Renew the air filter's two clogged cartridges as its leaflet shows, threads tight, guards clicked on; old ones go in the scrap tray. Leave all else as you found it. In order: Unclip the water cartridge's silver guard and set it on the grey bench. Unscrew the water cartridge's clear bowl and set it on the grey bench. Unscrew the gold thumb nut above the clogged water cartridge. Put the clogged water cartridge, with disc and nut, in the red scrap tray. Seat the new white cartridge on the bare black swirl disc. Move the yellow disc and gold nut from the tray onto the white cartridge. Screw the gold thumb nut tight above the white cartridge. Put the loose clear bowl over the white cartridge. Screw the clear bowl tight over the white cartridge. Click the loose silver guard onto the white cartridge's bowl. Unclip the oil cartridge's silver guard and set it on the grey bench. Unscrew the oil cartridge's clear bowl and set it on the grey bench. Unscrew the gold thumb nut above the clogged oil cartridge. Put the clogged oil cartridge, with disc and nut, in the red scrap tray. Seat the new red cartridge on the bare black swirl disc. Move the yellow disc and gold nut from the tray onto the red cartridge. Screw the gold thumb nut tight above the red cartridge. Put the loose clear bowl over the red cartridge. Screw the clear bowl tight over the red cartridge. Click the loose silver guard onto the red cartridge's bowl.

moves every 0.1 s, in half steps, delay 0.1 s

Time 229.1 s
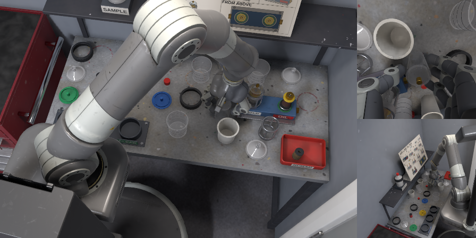C565 R538778394497600503413496549056t500462676i530532677m500542679r470532677e498630350

R500496500500502502500i500505501r500505501
R500474500500512502500m500497500
R500450498500524500500t500504500i500496500m500496500r500496500e464470495
R503430496500530500500t500510500i500495500m500488500r500495500
R512422492500530500500t500505500i500495500r500495500
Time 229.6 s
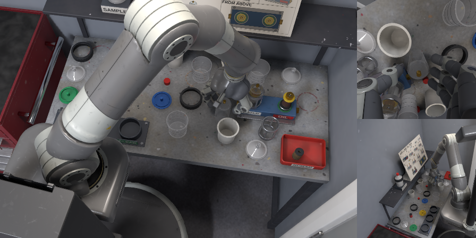C565 R538771393497600503420495559054t500460676i530537678m500538678r470537678e494626350

R537430478500530500500t500505500i500495500m500495500r500495500
R561444467500530502500t500504500i500495500m500497500r500495500
R581460468500530502500t500501500i500499500m500499500r500499500
R592476475500530500500t500504499i500499500m500496499r500499500
R596488490500530500500t500502500i500498500m500499500r500498500
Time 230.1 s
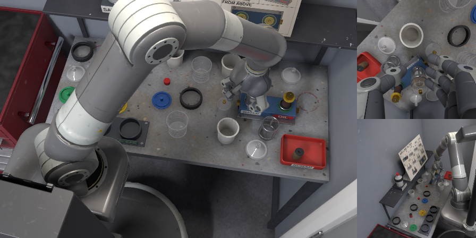C565 R553755387498600505440495580038t500467676i530531678m500529678r470531678e489621344

R599496504500530500500t500504499m500498500
R598504522500528500500t500508498i500495499m500497499r500495499
R593512534500528500500t500500501i500499500m500501500r500499500
R586520543502530498500t500498501
R575530543502530498500
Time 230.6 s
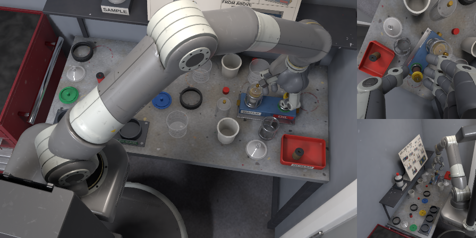C565 R579755392498600505465494593031t500472675i530527678m500527678r470527678e503634349

R553540532500530498500
R531548520500530498500
R512544510501528496500
R502532502501526496500
R498518500500518498500
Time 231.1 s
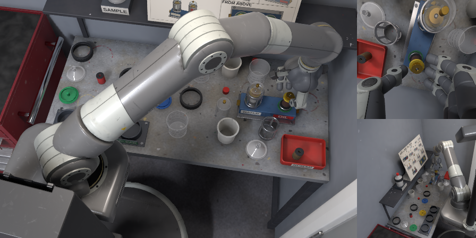C565 R590766398500600506492494600035t500470676i530528678m500528678r470528678e512648357

hold
hold
hold
R498500500500544500500t500501500
R498500502500588500500t500504499i500499500m500498500r500499500
R497498504500602500500t500501500i500501500m500501500r500501500
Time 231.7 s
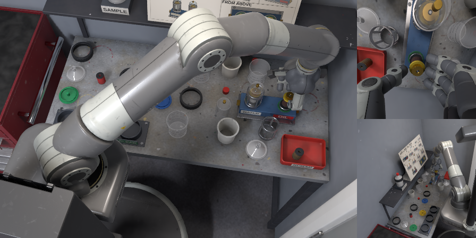C565 R590768398501600506512494599035t500470676i530528678m500528678r470528678e511649359

R498498502500602500500t500504499i500498500m500498500r500498500
R498500500500604500500t500499500i500499500m500499500r500499500
R498502500500604500500m500499500
R498500502500604500500
R499498504498602500500
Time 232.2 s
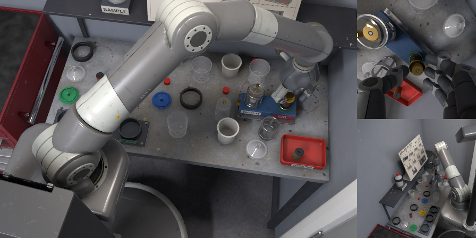C565 R589768398505600502590494544032t500472675i530527678m500527678r470527678e505649370

R500500502498602500500
R500502502500604498500
R502500502500604498500
R502498502500602500500
R502500502500602500500
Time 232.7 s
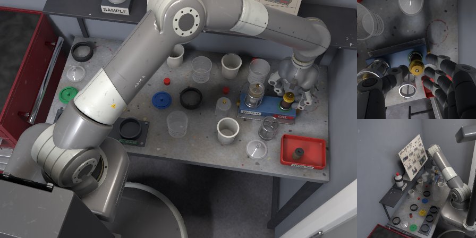C565 R589768399505600497586494449033t500471675i530527678m500527678r470527678e499655381

R502500500500604500500
R500500500500604500500
R502500500500602500500
R502500500500602500500
R502500500500604500500
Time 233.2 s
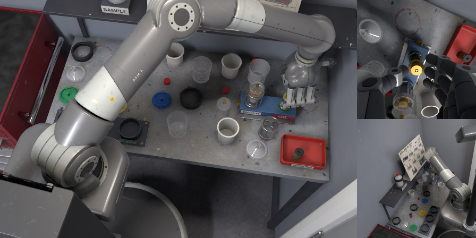C565 R590767399500600494503494400033t500471675i530527678m500527678r470527678e498664388

R502500498500604500500e501538516
R500502498500602500500
R500502498500602500500
R500498498500604500500
R500498498500604500500
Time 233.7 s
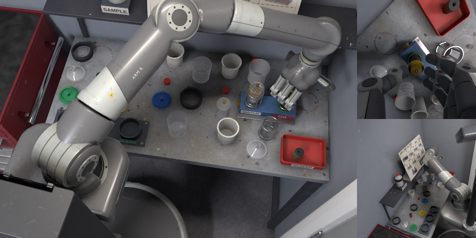C565 R590768399495600497418494443033t500471675i530527678m500527678r470527678e498673393

R500500498500602500500t500503500i500496500m500496500r500496500
R500502498500602500500t500511500i500489500m500489500r500489500
R498502498500596500500i500489500m500488500r500489500
R500500498500558500500t500511500i500494500m500490500r500494500
R502500498500520500500t500501498i500502499m500499498r500502499
